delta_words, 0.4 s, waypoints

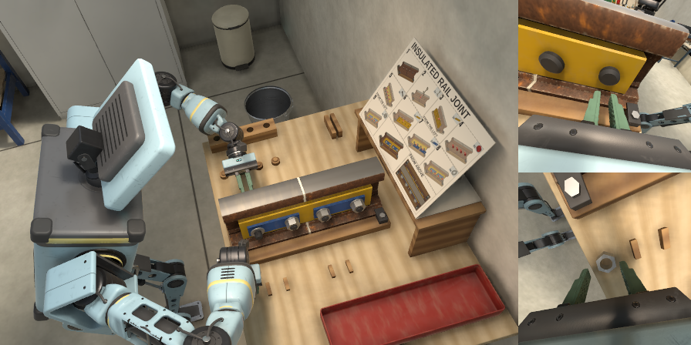R -189 1265 526, 0 100 1, 100 0 9, 53. L -183 1222 848, 21 43 -88, -97 -1 -24, 16. Base. Camera 1316, -9 79 60, 99 12 0

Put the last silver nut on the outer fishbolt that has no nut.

R right 1 down 36 near 1 tipaway 0 L right 0 tipaway 0 B500500500
